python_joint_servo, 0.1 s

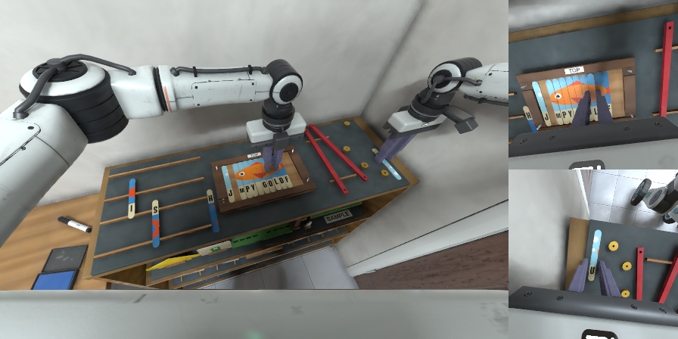R joints 102 53 -122 75 -77 70 2, 524 -409 24, 0 -1 -100, -28 96 0, 26. L joints 87 1 -97 72 90 -83 87, 475 -50 38, 0 0 -100, 27 -96 0, 14. Torso joints 320. Base. Head 0 54. Camera 143 0 487, 58 0 -81, 0 -100 0
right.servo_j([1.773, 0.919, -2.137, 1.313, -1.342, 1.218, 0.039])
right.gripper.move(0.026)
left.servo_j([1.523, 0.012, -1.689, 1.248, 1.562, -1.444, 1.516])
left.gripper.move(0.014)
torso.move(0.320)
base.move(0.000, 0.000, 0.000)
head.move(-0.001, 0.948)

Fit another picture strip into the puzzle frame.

right.servo_j([1.771, 0.918, -2.137, 1.313, -1.342, 1.218, 0.039])
right.gripper.move(0.000)
left.gripper.move(0.029)
head.move(-0.003, 0.946)
